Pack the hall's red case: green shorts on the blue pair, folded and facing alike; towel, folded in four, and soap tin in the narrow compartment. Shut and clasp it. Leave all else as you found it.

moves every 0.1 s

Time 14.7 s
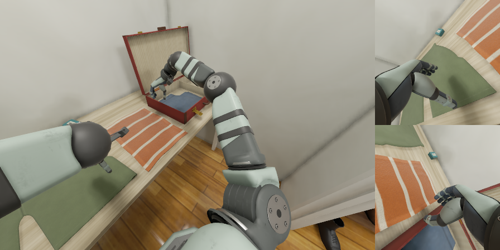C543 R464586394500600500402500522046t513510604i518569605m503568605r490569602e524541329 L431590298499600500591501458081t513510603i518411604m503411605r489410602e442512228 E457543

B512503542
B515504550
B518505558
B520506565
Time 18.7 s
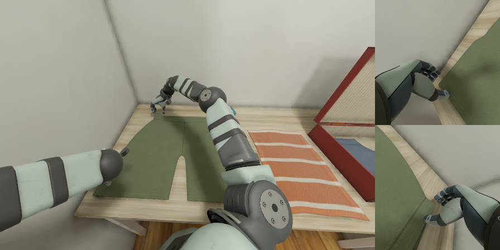C543 R459614396501600500402501519046t513510604i518569605m503568605r490569602e523555333 L425615293500600500597500478046t512489604i518432606m503431605r490431602e438523240 E457543

R498515499 L498513498
R499514499 L498512497
L498508497
R500502498
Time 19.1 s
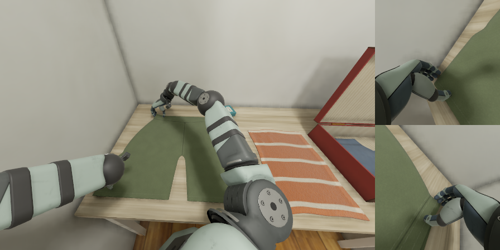C543 R459620397501600500402501519046t513510604i518569605m503568605r490569602e522558334 L424620293500600500597500478046t512490604i518432606m503431605r490431602e437525242 E457543

hold
L501499499
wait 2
R501499498
R501498498 L500499499
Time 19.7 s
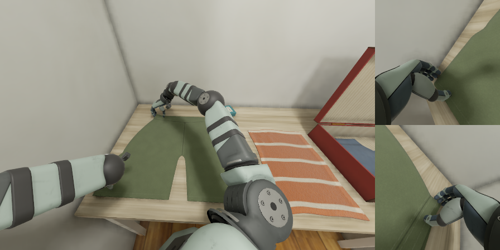C543 R459620396501600500402501519046t513510604i518569605m503568605r490569602e522558334 L424620293500600500597500478046t512490604i518432606m503431605r490431602e437525242 E457543

hold
R501498498
hold
hold
R500502498 L500502499
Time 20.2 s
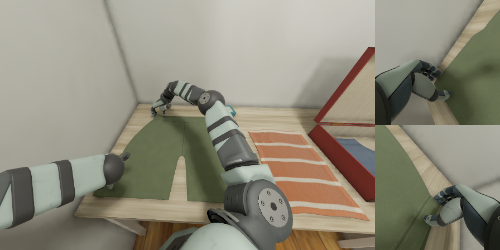C543 R459619396501600500402501519046t513510604i518569605m503568605r490569602e522558334 L424620293500600500597500478046t512490604i518432606m503431605r490431602e437525242 E457543

R500505498 L500504499
R500507498 L500505499
R500506498 L500505499
R501504498
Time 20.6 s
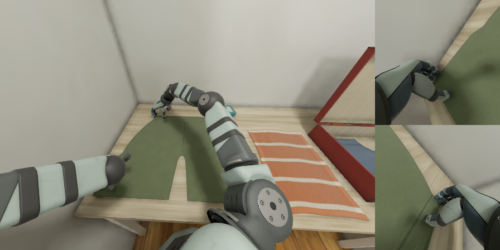C543 R459622396501600500402501519046t513510604i518569605m503568605r490569602e522559334 L424623293500600500597500478046t512490604i518432606m503431605r490431602e437527243 E457543

hold
hold
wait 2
R500500498 L500501499
R500501498 L500502499
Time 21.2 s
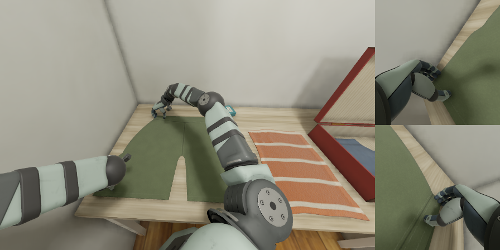C543 R459623396501600500402501519046t513510604i518569605m503568605r490569602e522559335 L424623293500600500597500478046t512490604i518432606m503431605r490431602e437527243 E457543

R500501498
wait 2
R500501498 L500501498
R500502498 L500503498
R500502498m500501500
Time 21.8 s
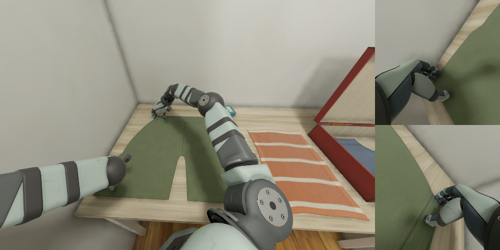C543 R459623397500600500402500519046t513510604i518569605m503568605r490569602e522560335 L424624293500600501597500478046t513490604i518432606m503431605r490431602e437527244 E457543

L500501499
R500502498500500500500
hold
Rt500502500i500498500m500499500r500498500 Lt500498500i500502500m500502500r500502500
R501502498t500505500i500495500m500495500r500495500 L501501499t500495500i500505500m500505500r500505500
R502502498 L502501499
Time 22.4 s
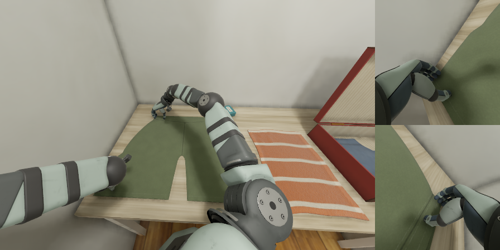C543 R459623397500600500402500519046t512510604i518568605m503568605r490568602e522560335 L424624293500600501597500478046t513490604i518432606m503432605r490431602e437528244 E457543

R504502498i500495500r500495500 L503501498t500495500i500505500m500505500r500505500
R504502498t500505500i500495500m500496500r500495500 L503501498t500495500i500506500m500505500r500505500
R503502498i500495500m500496500r500495500 L503501498i500506500m500505500r500505500
R503502498t501504500i500495500m500496500r500495500 Lt500496500i500506500m500505500r500505500
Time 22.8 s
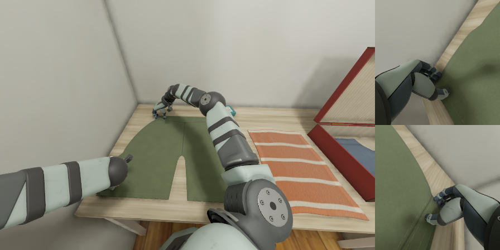C543 R460623396500600500402500519036t512514604i518562605m503562605r490561602e524559335 L425624293500600501597500478034t512485604i518440606m504439605r490439602e438527244 E457543

R504502498t501504500i500495500m500496500r500495500 L502501498t500496500i500506500m500505500r500505500
R504502498t501505500i500495500m500496500r500495500 L503501498t500496500i500506500m500505500r500505500
R504502498i500494500m500496500r500495500 L503501498t500496500i500507500m500505500r500505500
R504502498t500504500i500494500m500496500r500495500 L503501498t500495500i500507500m500505500r500505500
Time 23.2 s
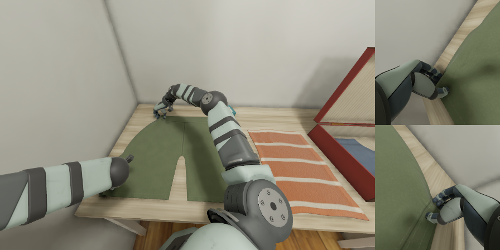C543 R461623396500600500402500519027t512518604i518557606m503558605r490555602e525559335 L426624293500600501598500478024t512482604i518446606m504445605r490444602e438527244 E457543

R504502498t500505500i500494500m500496501r500495500 L503501498i500507499m500505500r500505500
R504502498i500493499m500496500r500495500 L503502498t500495500i500507499m500505500r500505500
R504502498t501505500i500493499m500496500r500495500 L503502498t500495500i500507499m500505500r500505500
Rt501505500i500493499m500495500r500495500 L503501498t500495500m500505500r500505500
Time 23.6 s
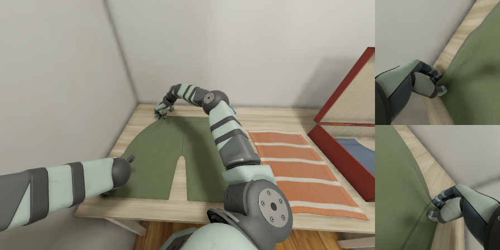C543 R462623396500600500402500519017t512522604i518551605m504553605r490549602e526558335 L427624293500600501597500478014t512478604i518453606m504451605r490450602e439527245 E457543

R503502499t501505500r500494500 L503502498t500495500i500506500m500505500r500505500
R504502499t500505500i500495500m500496500r500494500 L503502498t500495500i500506499m500505500r500505500
Rt500506500i500495500m500496500r500494500 Lt500494500i500506499m500506500r500505500
Rt500506500i500495500m500496500r500494500 L501502499t500493500i500506498m500506499r500506500
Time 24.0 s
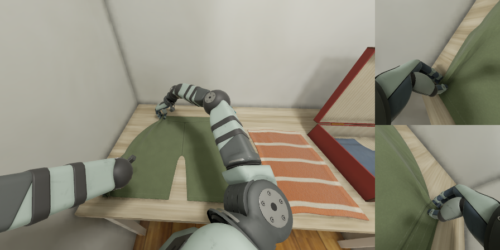C543 R463623396500600500402500519010t512526605i518548606m504548605r490544603e527558335 L428624293500600501598500478008t513475605i518457606m504454606r490455602e439527245 E457543

Rt500506500i500493499m500496500 Lt500497499m500507499r500506500
Rt500508499i500493498m500496500 Lt501482494i498510496m500506497
Rt500503499i500492498m500495500r500498499 Lt503468485i497517491m501509494
Ri499497499m500495500 Lt505458476i496523487m501512492
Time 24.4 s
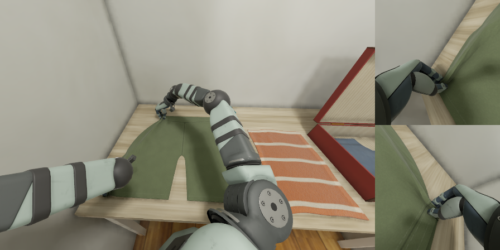C543 R463623396500600500402500519005t512527606i519544606m503544606r489539603e527558335 L428624293500600501597500478001t514472605i517459605m504459605r490462603e439527245 E457543

Rm500494500
Rt500507498i499497499m500499499 Lm499510494
Rt502521493i499489496m500496497
Rt504535484i498481491m501492494 Li496524486m500511494
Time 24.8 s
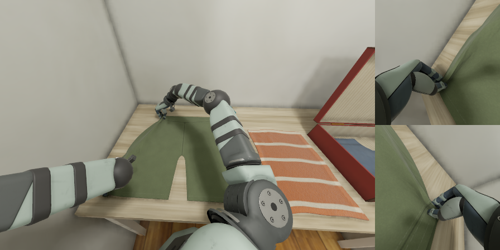C543 R463623396500600500402500519004t512526605i518544606m503542605r489539602e527558335 L428624293500600501597500478000t514471605i518459605m505459605r490462603e439527245 E457543

Rt506543475i497475486m501489493
Lt505460477
hold
Lt505460476m500512493
R501501499m501488493 L501500499
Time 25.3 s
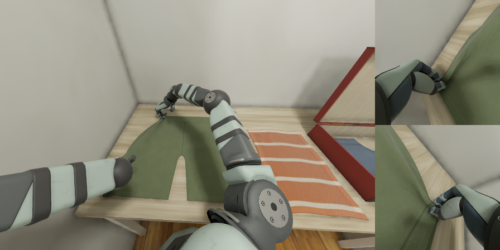C543 R463623396500600500402500519002t512529605i518543606m504542605r489540603e527558335 L428624293500600501597500478000t514471605i518459605m504459605r490462603e439527245 E457543

R502497498i497475486 L502495499
R504493498 L504489499499500500500
R505489498 L505484499
R505486498500500501500 L507482498i496525485
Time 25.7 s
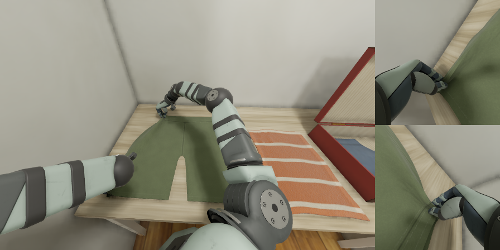C543 R464621395500600500402500519001t512529605i518543606m502542605r489540603e529556335 L430620292500600499597500478000t514471605i518458605m504460605r490462603e441525243 E457543

R506486497500501502500 L509479498t504460476
R508486498501501503500 L512477498
R510486498501501504500 L513475499
R510486498501501504500 L513475499e506491492
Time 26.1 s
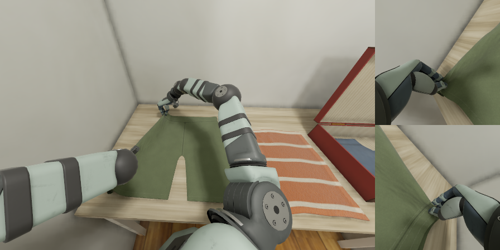C543 R467616395496600501402496520001t512529605i518543606m502542605r489540603e534553334 L434611292500600500597500478000t515471605i518458605m504460605r490462603e444520239 E457543

R509487498501501504500 L513475499
R509487498501501504500 L512476498
R509486498501501504500 L513475499
R509486498501501504500 L513475498
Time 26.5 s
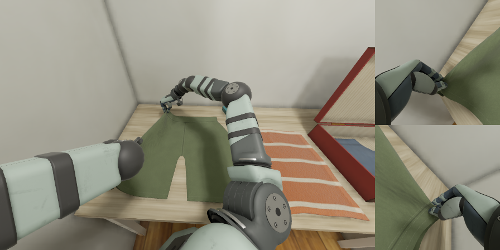C543 R471610395490599502403490522001t512529605i518543606m502542605r489540603e541550333 L440600292500600499597500478000t515471605i518459605m504460605r490462603e448516235 E457543

R509487498501501503500e513501499 L513476498
R508488498501501503500 L511479499
L506487499
R501496498
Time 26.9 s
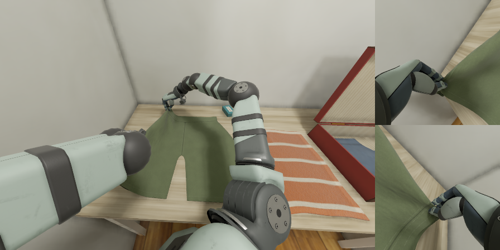C543 R473606395486599503404486523001t512529605i518543606m502542605r489540603e546550333 L444592292500600499597500478000t515471605i518459605m504460605r490462603e451513232 E457543

hold
hold
hold
L501500498
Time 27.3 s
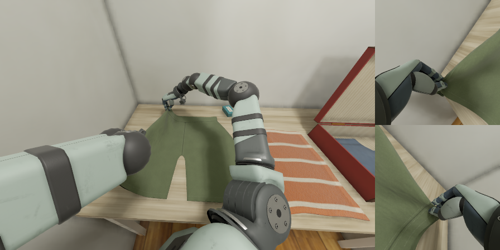C543 R474606395487599503404486522001t512529605i518543606m502542605r489540603e546550333 L444593292500600499597500478000t515471605i518459605m504460605r490462603e452513232 E457543

hold
R500499499 L500500498
hold
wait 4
B498498500
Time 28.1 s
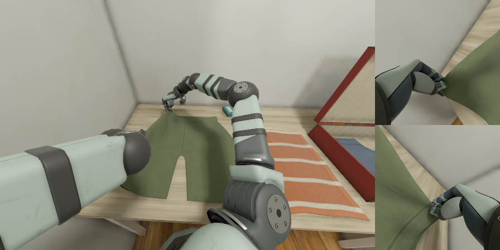C543 R473606395487599503404486522001t512529605i518543606m502542605r489540603e546550333 L444593292500600499597500478000t515471605i518459605m504460605r490462603e452513232 E457543

B492492500
B482482500
B471472500
B463463499
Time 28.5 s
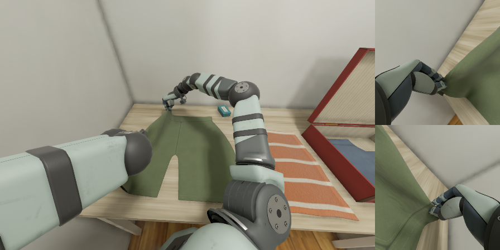C543 R475606395487599503403487523001t512529605i518543606m502542605r489540603e549550332 L445593292500600499597499478000t515471605i518459605m504460605r490462603e454513231 E457543

B458458499
B456456500
B457457500
B461461500
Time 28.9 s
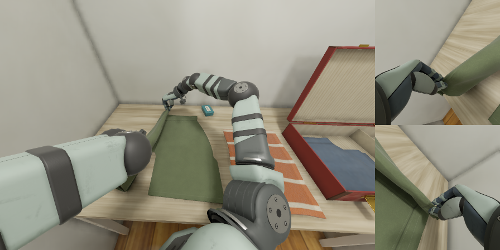C543 R473606395486599503404486522001t512529605i518543606m502542605r489540603e543550333 L444593292500600499597500478000t515471605i518459605m504460605r490462603e448513232 E457543

B468468499
L498500498 B477477500
B488488500
hold
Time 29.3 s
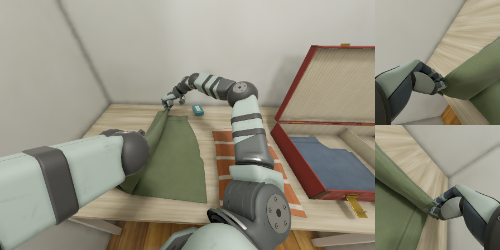C543 R472606395486599503404486522001t512529605i518543606m502542605r489540603e544550333 L442593292499600499597500478000t515471605i518459605m504460605r490462603e449513232 E457543

hold
hold
hold
hold
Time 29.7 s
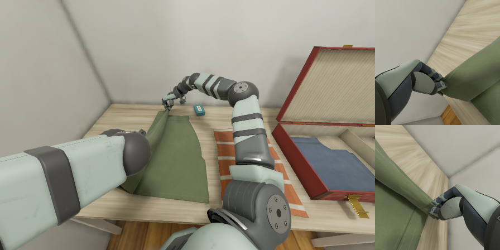C543 R474606395487599503404486522001t512529605i518543606m502542605r489540603e547550333 L444593292500600499597500478000t515471605i518459605m504460605r490462603e452513232 E457543

hold
hold
hold
hold
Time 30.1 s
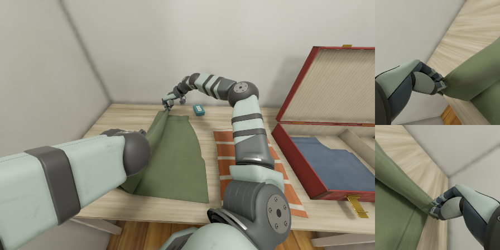C543 R473606395487599503404486522001t512529605i518543606m502542605r489540603e546550333 L444593292500600499597500478000t515471605i518459605m504460605r490462603e452513232 E457543

hold
R504501498502499506500 L501497498
R508503497503499513500 L502494499
R511504497503499517500 L503492499
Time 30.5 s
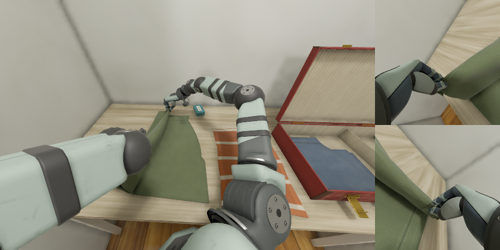C543 R475608395476597505405475521001t512529605i518543606m502542605r489540603e552553333 L444592292500600499597500478000t515471605i518459605m504460605r490462603e452513231 E457543

R511503497503498517500 L503492499
R509503496504498516500 L501493498
R508504496504499515500 L500494498
R506502498502499510500 L500496498501500500500
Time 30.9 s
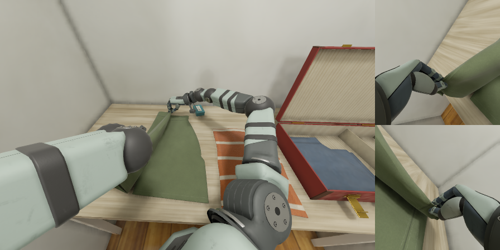C543 R478610394455589509413454517001t512529604i518543606m502542605r489540603e563562332 L445589292500600499597500478000t515471605i518459605m504460605r490462603e453512230 E457543

hold
hold
hold
hold
L501499499
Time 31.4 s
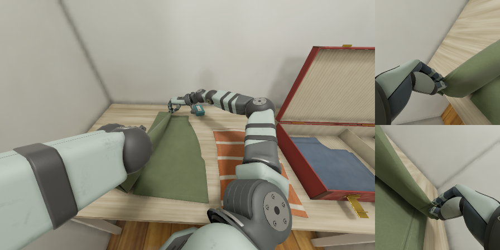C543 R478610394454588508413453516001t512529604i518543606m502542605r489540603e564563332 L445589292500600500597500478000t515471605i518459605m504460605r490462603e453512230 E457543

R500498498
R498498498 B499499500
R497499499 B498498500
R495499499 B496496500
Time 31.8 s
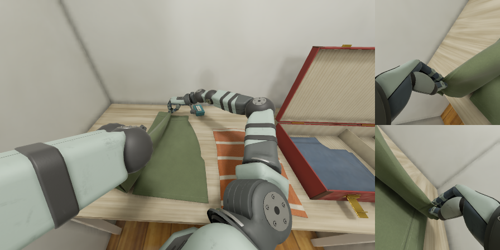C543 R478610394454588508413453517001t512529604i518543606m502542605r489540603e564563332 L445589292500600500597500478000t515471605i518459605m504460605r490462603e453512230 E457543

R494499499 B495495500
R493498499 B494494500
R492498499 B494494500
R490499499 B493493500
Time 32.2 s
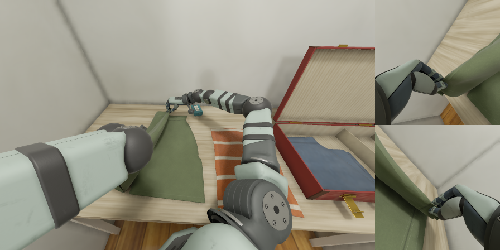C543 R475610394454588508413453516001t512529604i518543606m502542605r489540603e561563332 L445589292500600500597500478000t515471605i518459605m504460605r490462603e453512230 E457543

R488499499 B492492500
R487498499 B491491500
R487498499 B491490500
R486499499 B490490500
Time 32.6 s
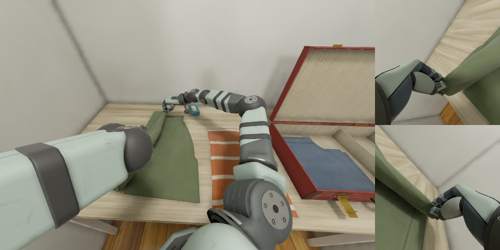C543 R469610394454588508413453516001t512529604i518543606m502542605r489540603e557563334 L445589292500600500597500478000t515471605i518459605m504460605r490462603e453512230 E457543

R485499499 B489489500
R484499499 B488489500
R484497499 B488488500
R484499499 B488488500
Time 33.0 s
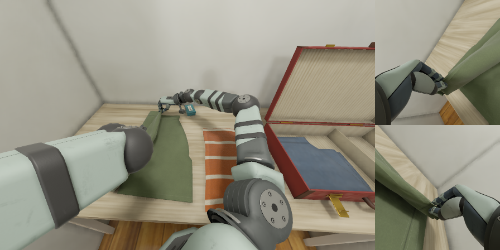C543 R463610395454588508413453516001t512529604i518543606m502542605r489540603e552562335 L445589292500600500597500478000t515471605i518459605m504460605r490462603e453512230 E457543

R483499499 B488487500
R483499499 B488487500
R483498500 B488487500
R483498500 B488488499
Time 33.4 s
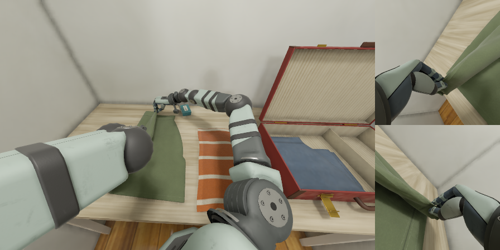C543 R456610395454588508413453516001t512529604i518543606m502542605r489540603e546563336 L445589292500600500597500478000t515471605i518459605m504460605r490462603e453512230 E457543

R483499499 B488488499
R483499499 B488488500
R484498499501501500500 B488489501
R485499499 B489489500
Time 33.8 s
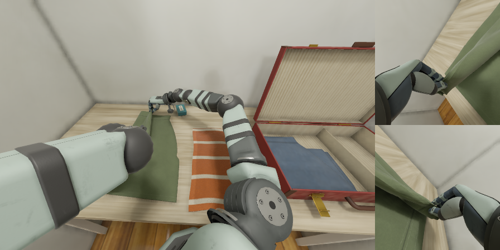C543 R448610395454588509413453516001t512529604i518543606m502542605r489540603e540563337 L445589292500600500597500478000t515471605i518459605m504460605r490462603e453512230 E457543

R486499499 B489489500
R486498499 B490490500
R487499499 B491491500
R489499499 B492492499
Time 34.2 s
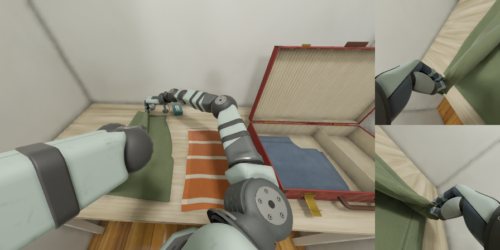C543 R443610395454588509413453517001t512529604i518543606m502542605r489540603e534564337 L445589292500600500597500478000t515471605i518459605m504460605r490462603e453512230 E457543

R489499499 B493492500
R491498499500500500500 B493493500
R492498498 B494494500
R495499499 B495496500
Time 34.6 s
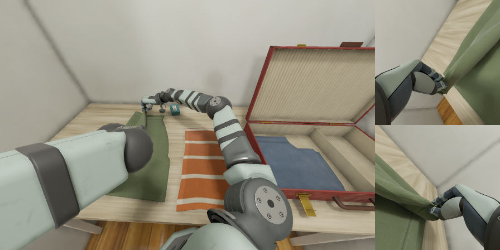C543 R439610395454588509413453516001t512529604i518543606m502542605r489540603e530565337 L445589292500600500597500478000t515471605i518459605m504460605r490462603e453512230 E457543

R495499498 B497497500
R496499499 B498497500
R498499499
hold
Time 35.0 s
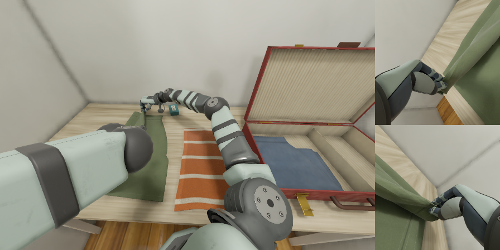C543 R437610396454588509413453516001t512529604i518543606m502542605r489540603e529565337 L445589292500600500597500478000t515471605i518459605m504460605r490462603e453512230 E457543

hold
hold
hold
hold
hold
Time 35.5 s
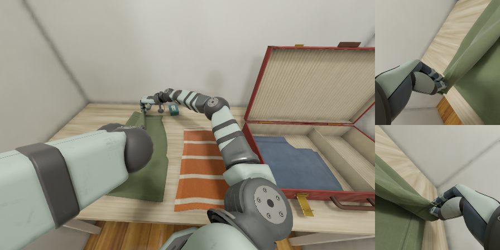C543 R437610396454588509413453516001t512529604i518543606m502542605r489540603e529565337 L445589292500600500597500478000t515471605i518459605m504460605r490462603e453512230 E457543

L499499499 B499499501
R500499499 L498499499 B498498502
R499499500500501500500 L497499500500501500500 B497497503
R499498501 L496500501 B495496504
